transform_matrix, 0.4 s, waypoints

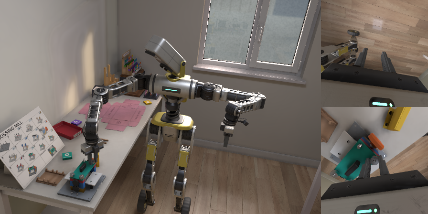R 574 -313 112, 0 0 -100, -86 51 0, 23. L 330 370 229, 0 -2 -100, 100 0 0, 40. Base. Camera 1707 286 1072, -88 -19 -44, -24 97 6
right matrix: -0.508 -0.862 0.003 0.574 -0.862 0.508 0.001 -0.313 -0.002 -0.002 -1.000 0.112; gripper: 0.023
left matrix: -0.003 1.000 -0.001 0.330 1.000 0.003 -0.015 0.370 -0.015 -0.001 -1.000 0.229; gripper: 0.040
base: 0.000 0.000 0.000

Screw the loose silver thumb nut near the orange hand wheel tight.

right matrix: -0.854 -0.521 0.013 0.575 -0.521 0.854 -0.002 -0.314 -0.010 -0.009 -1.000 0.111; gripper: 0.033
left matrix: -0.002 1.000 -0.002 0.330 1.000 0.002 -0.024 0.370 -0.024 -0.003 -1.000 0.229
